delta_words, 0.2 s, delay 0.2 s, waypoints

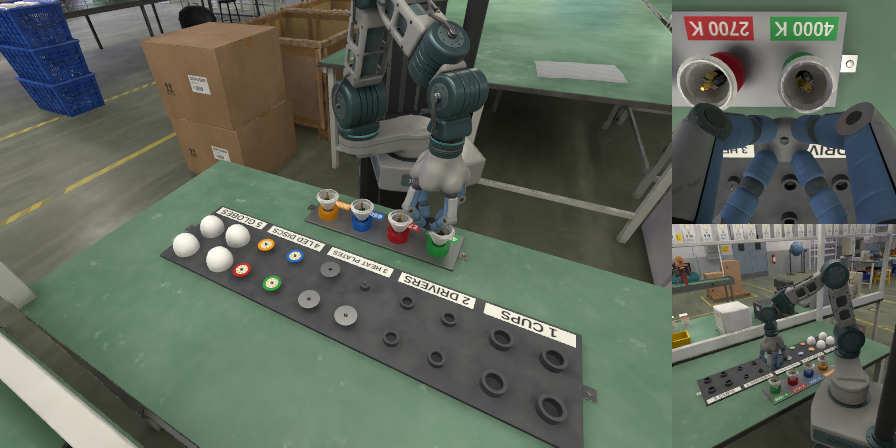R 188 458 536, 0 100 -1, 29 -1 -96, 24, tips 0 -21 156, 22 0 156, 0 22 156, -22 0 156. Base. Camera 575, -2 66 75, 100 3 0

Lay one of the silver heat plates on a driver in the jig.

R right 37 down 20 away 23 tipaway 1 close 15t500507497i489500494m500489495r511500494 B500500500
